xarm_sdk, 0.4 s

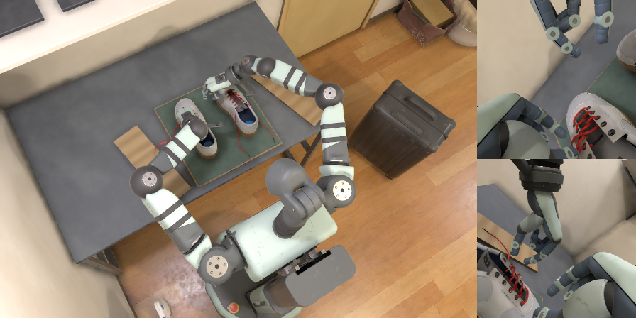R 602 -72 937, 4 30 -95, 27 91 30, 9, tips 13 24 105, 13 54 105, 5 37 62, -8 34 56. L 575 28 896, 11 -5 -99, -99 6 -11, 6, tips 13 -26 105, 13 -52 105, 5 -37 62, -8 -33 55. Base. Camera -30 280 2260, 27 -23 -94, -51 -86 6
right.set_servo_cartesian([602.3, -72.0, 937.3, 162.3, -2.5, 164.2])
right.set_gripper_position(90)
right.move_thumb(12.9, 24.4, 104.5)
right.move_index(13.1, 54.5, 105.2)
right.move_middle(5.3, 36.5, 62.5)
right.move_ring(-8.3, 33.5, 55.6)
left.set_servo_cartesian([575.4, 28.3, 895.6, -173.5, -2.5, -93.5])
left.set_gripper_position(58)
left.move_thumb(12.6, -26.3, 104.5)
left.move_index(13.3, -52.4, 104.9)
left.move_middle(5.5, -36.5, 62.0)
left.move_ring(-8.4, -33.4, 55.1)
base.move(0.0, 0.0, 0.0)

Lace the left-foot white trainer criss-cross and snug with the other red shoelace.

right.set_servo_cartesian([602.2, -72.9, 937.4, 162.3, -2.4, 164.2])
right.set_gripper_position(92)
right.move_thumb(12.9, 23.7, 104.1)
right.move_index(12.8, 54.8, 105.3)
right.move_middle(5.3, 36.7, 62.1)
right.move_ring(-8.3, 33.5, 55.7)
left.set_servo_cartesian([571.5, 5.8, 892.5, -175.7, 8.3, -90.6])
left.move_thumb(12.7, -25.6, 104.3)
left.move_middle(5.5, -36.5, 61.5)
left.move_ring(-8.4, -34.2, 54.4)
